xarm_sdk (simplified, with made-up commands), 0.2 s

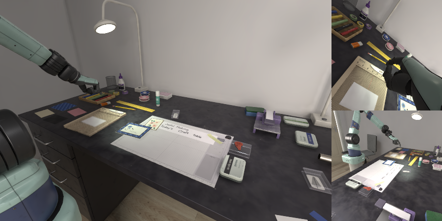R 442 279 130, 12 0 -99, 99 0 12, 0, tips 32 78 95, 29 110 121, 6 40 64, -10 38 59, -22 38 54. Camera -19 -422 404, 78 47 -41, 51 -86 -2
arm.set_servo_cartesian([442.4, 278.6, 130.4, 172.8, 0.0, 89.9])
arm.set_gripper_position(0)
arm.move_thumb(32.5, 78.3, 94.9)
arm.move_index(28.7, 109.7, 121.3)
arm.move_middle(5.6, 40.3, 64.1)
arm.move_ring(-9.6, 38.1, 59.1)
arm.move_little(-21.7, 37.9, 54.4)

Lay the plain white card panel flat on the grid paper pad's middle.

arm.set_servo_cartesian([394.5, 283.7, 92.1, 167.0, 0.0, 89.9])
arm.move_thumb(32.4, 78.4, 94.9)
arm.move_index(28.7, 109.6, 121.1)
arm.move_ring(-9.6, 38.2, 59.0)
arm.move_little(-21.3, 37.7, 55.0)
